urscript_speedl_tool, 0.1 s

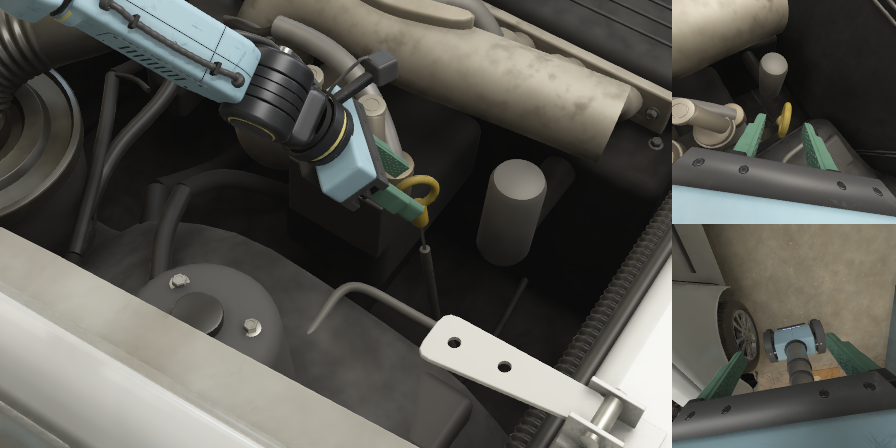R -289 637 -11, 0 100 0, -57 0 -82, 110. L 89 914 696, 64 76 9, 21 -7 -98, 50. Camera 1736, 2 82 58, 100 -2 0

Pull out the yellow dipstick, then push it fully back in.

speedl(in_tool([0.000, 0.000, 0.000, 0.00, 0.00, 0.00]), a=5) # right
rq_move(0) # right
speedl(in_tool([-0.001, -0.002, 0.035, 0.00, 0.00, 0.00]), a=5) # left
rq_move(139) # left
